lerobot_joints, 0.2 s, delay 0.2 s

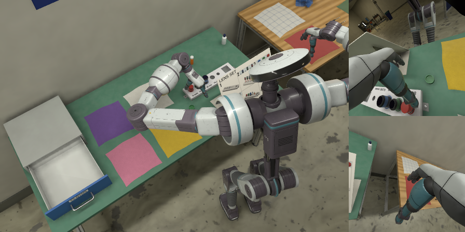R joints 70 107 -50 131 71 -53 47, 518 -502 282, 0 0 -100, 99 -15 0, 119, tips 21 -14 152, 30 130 154, 6 130 155. L joints 78 56 -63 111 108 -89 -84, 521 206 110, -1 -1 -100, 70 71 -1, 85, tips 22 14 152, 22 -129 153, 8 -54 93. Torso joints 472. Base. Camera -620 606 1742, 52 -11 -85, -28 -96 -5
{"right_j1.pos": 69.8, "right_j2.pos": 106.9, "right_j3.pos": -49.6, "right_j4.pos": 130.8, "right_j5.pos": 70.8, "right_j6.pos": -52.7, "right_j7.pos": 47.0, "right_grip.pos": 100, "right_thumb_x.pos": 21.3, "right_thumb_y.pos": -13.6, "right_thumb_z.pos": 151.9, "right_index_x.pos": 29.9, "right_index_y.pos": 129.6, "right_index_z.pos": 153.6, "right_middle_x.pos": 5.8, "right_middle_y.pos": 130.3, "right_middle_z.pos": 154.5, "left_j1.pos": 77.8, "left_j2.pos": 56.2, "left_j3.pos": -63.1, "left_j4.pos": 111.3, "left_j5.pos": 108.2, "left_j6.pos": -89.1, "left_j7.pos": -84.0, "left_grip.pos": 72, "left_thumb_x.pos": 21.6, "left_thumb_y.pos": 13.9, "left_thumb_z.pos": 151.8, "left_index_x.pos": 21.6, "left_index_y.pos": -129.3, "left_index_z.pos": 152.7, "left_middle_x.pos": 8.4, "left_middle_y.pos": -54.5, "left_middle_z.pos": 92.9, "t1.pos": 472.5, "forward.pos": 0.0, "left.pos": 0.0, "turn_left.pos": 0.0}

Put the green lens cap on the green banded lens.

{"right_j1.pos": 69.8, "right_j2.pos": 107.0, "right_j3.pos": -49.6, "right_j4.pos": 131.0, "right_j5.pos": 70.8, "right_j6.pos": -52.7, "right_j7.pos": 47.1, "right_grip.pos": 100, "right_thumb_x.pos": 21.2, "right_thumb_y.pos": -13.5, "right_thumb_z.pos": 151.9, "right_index_x.pos": 30.0, "right_index_y.pos": 129.5, "right_index_z.pos": 153.6, "right_middle_x.pos": 5.7, "right_middle_y.pos": 130.2, "right_middle_z.pos": 154.5, "left_j1.pos": 76.3, "left_j2.pos": 58.4, "left_j3.pos": -62.1, "left_j4.pos": 113.1, "left_j5.pos": 108.2, "left_j6.pos": -86.8, "left_j7.pos": -85.6, "left_grip.pos": 67, "left_thumb_x.pos": 21.7, "left_thumb_y.pos": 8.0, "left_thumb_z.pos": 153.8, "left_index_x.pos": 21.6, "left_index_y.pos": -124.6, "left_index_z.pos": 154.8, "left_middle_x.pos": 8.3, "left_middle_y.pos": -54.5, "left_middle_z.pos": 92.8, "t1.pos": 472.5, "forward.pos": -0.2, "left.pos": 0.1, "turn_left.pos": 0.0}
